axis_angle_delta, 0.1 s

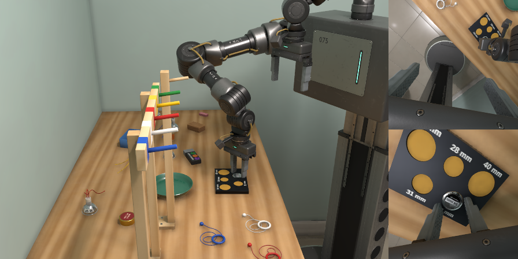R 359 -186 25, 0 0 -100, 18 -98 0, 37. L 315 -23 394, 0 0 -100, 0 -100 0, 110. Base. Camera 1179 800 769, -49 -77 -41, -84 55 -2

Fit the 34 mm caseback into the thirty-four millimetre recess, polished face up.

right position: 0.1 0.1 0.4; gripper: 1.4
left position: 0.0 0.0 0.0
